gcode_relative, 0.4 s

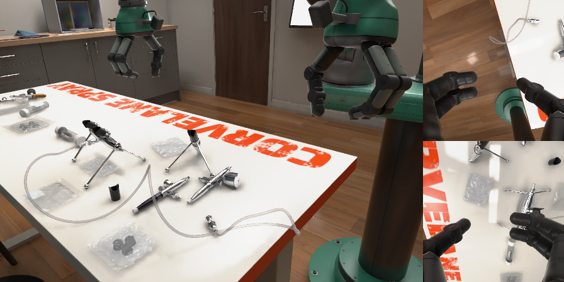R 636 -543 201, 0 -1 -100, 100 -3 0, 54, tips 0 -42 142, 12 29 131, -12 29 131. L 713 -81 205, 19 -1 -98, -47 -88 -8, 53, tips 0 42 141, 12 -29 131, -12 -29 131. Camera 1137 4 345, -75 -53 -40, -57 82 -3

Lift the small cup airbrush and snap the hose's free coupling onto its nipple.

T1 G91 G1 X29.7 Y32.2 Z-13.0 A0.1 B-0.5 C-23.4 S31.2
T1 M100 (thumb) 0.0 12.0 -8.2
T1 M100 (index) 0.0 -5.3 0.0
T1 M100 (middle) 0.0 -5.3 0.0
T2 G91 G1 X26.6 Y-45.0 Z-28.7 A-0.5 B-3.4 C-1.2 S21.6
T2 M100 (thumb) 0.0 -12.6 -7.7
T2 M100 (index) 0.0 13.3 -0.2
T2 M100 (middle) 0.0 13.3 -0.2
